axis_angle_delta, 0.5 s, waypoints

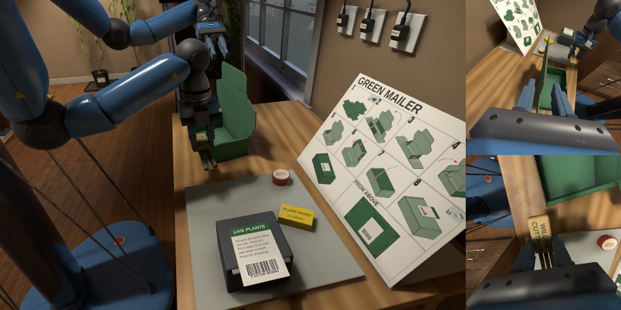R 393 -224 880, 0 -1 -100, 98 -22 0, 35. L 597 50 1034, -11 -81 -57, -99 12 2, 34. Base. Camera 180 -774 1239, 40 72 -56, 86 -50 -3

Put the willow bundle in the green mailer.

right position: 8.2 16.7 -1.8; rotation: 0.12 -0.04 0.99 4.5; gripper: 2.5
left position: 0.0 0.0 0.0
base: 0.0 0.0 0.0
